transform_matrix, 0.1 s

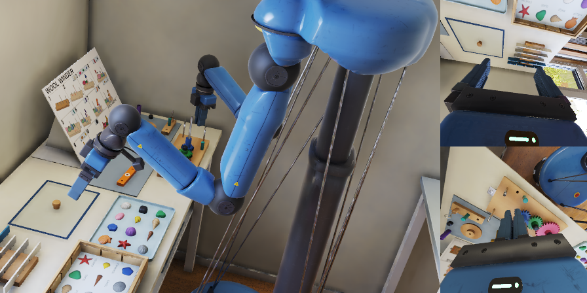R 327 -404 122, 1 -1 -100, -71 70 -1, 8. L 481 286 248, 43 0 -90, 0 100 0, 94. Base. Camera 31 1371 1071, 10 -86 -50, -97 -20 15
right matrix: -0.700 -0.714 0.007 0.327 -0.714 0.700 -0.008 -0.404 0.001 -0.011 -1.000 0.122; gripper: 0.008
left matrix: -0.904 0.001 0.427 0.481 0.001 1.000 -0.001 0.286 -0.427 -0.001 -0.904 0.248; gripper: 0.094
base: 0.000 0.000 0.000

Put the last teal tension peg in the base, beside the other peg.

right matrix: -0.600 -0.800 0.000 0.367 -0.800 0.600 -0.002 -0.435 0.001 -0.002 -1.000 0.127; gripper: 0.025
left matrix: -0.905 0.001 0.426 0.482 0.002 1.000 0.000 0.285 -0.426 0.001 -0.905 0.248
